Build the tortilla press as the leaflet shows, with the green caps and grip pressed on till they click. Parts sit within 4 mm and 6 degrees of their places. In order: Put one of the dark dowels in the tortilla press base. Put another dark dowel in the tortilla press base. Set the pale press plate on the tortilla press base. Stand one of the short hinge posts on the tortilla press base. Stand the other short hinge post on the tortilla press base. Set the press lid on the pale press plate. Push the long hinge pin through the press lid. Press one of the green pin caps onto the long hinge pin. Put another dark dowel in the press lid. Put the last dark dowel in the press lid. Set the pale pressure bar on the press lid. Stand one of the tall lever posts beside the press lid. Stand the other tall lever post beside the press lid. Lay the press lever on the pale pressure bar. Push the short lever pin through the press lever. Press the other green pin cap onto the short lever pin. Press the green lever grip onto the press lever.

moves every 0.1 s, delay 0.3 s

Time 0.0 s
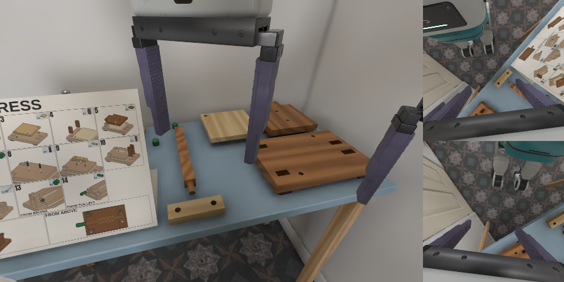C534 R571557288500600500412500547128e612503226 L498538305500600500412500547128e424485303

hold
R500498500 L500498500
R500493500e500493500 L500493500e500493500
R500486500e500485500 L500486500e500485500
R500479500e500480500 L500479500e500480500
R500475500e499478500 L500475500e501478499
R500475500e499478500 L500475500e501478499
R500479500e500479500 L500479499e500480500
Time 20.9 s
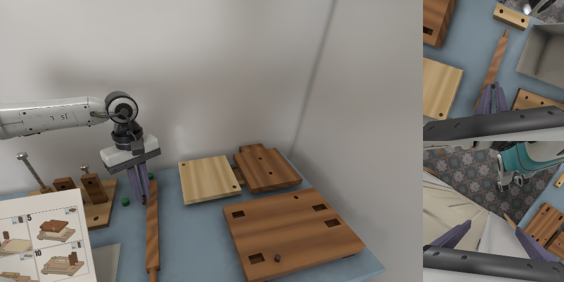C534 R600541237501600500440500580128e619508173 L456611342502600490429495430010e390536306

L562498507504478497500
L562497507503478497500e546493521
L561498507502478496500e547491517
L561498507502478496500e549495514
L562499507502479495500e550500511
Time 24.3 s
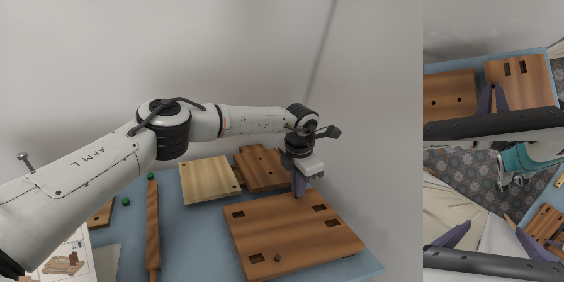C534 R600541237501600500440500580128e619508173 L568616351526596506524500403010e482541320

L498518499
L498517499
hold
hold
hold
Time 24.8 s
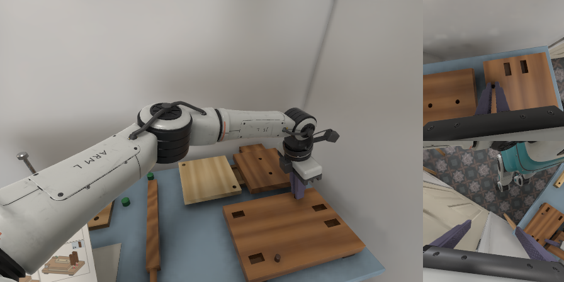C534 R600541237501600500440500580128e619508173 L569619351527596506523500403010e482543320

hold
L498506500499500501500
L499501500500500500512
L500500500
hold
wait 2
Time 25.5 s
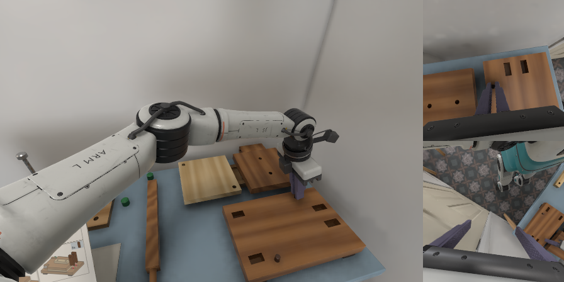C534 R600541237500600500440500580128e619508172 L569619351527596506523500403010e481542320

hold
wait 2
L499494500
L499489500
L499486500500500501500
L499487499
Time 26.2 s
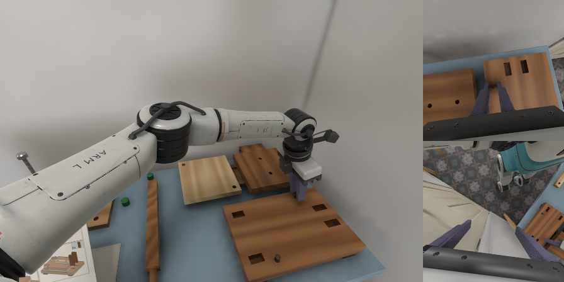C534 R600541237500600500440500580128e619508172 L569619351527596506523500403022e481542320

L499492499
hold
hold
L500500501499500500478
hold
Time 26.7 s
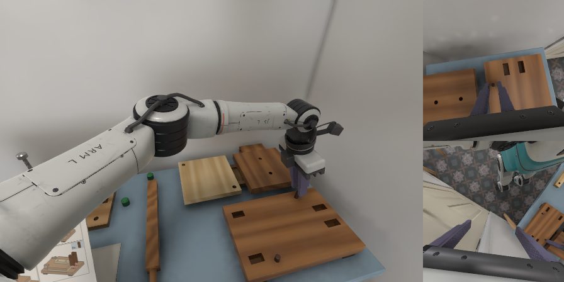C534 R600541237500600500440500580128e619508173 L568613350526596506523500403022e481539321

hold
L500501499
hold
hold
hold
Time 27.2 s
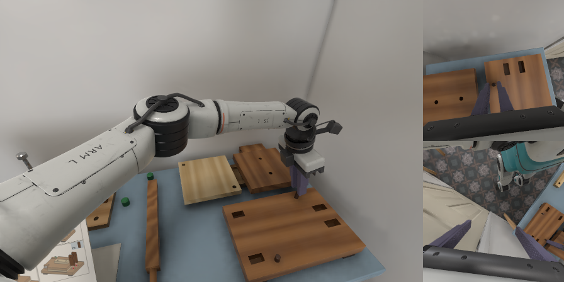C534 R600541237500600500440500580128e619508172 L568613351526597505523499403010e481539320

hold
L500503500
L500507500
L500508500
L500507500500500501500
L499507499
L499510499500500501500
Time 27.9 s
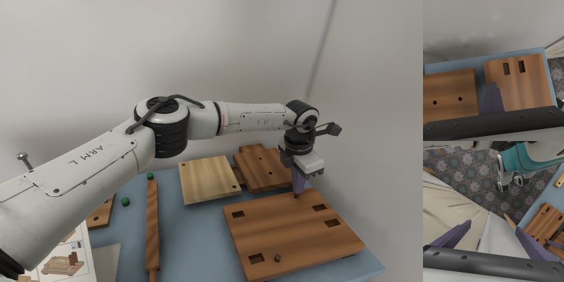C534 R600541237500600500440500580128e619508172 L568614351526597505523499403000e481540320

L498512499
L498515499
L498517499
L499517499
L499516499499500502500
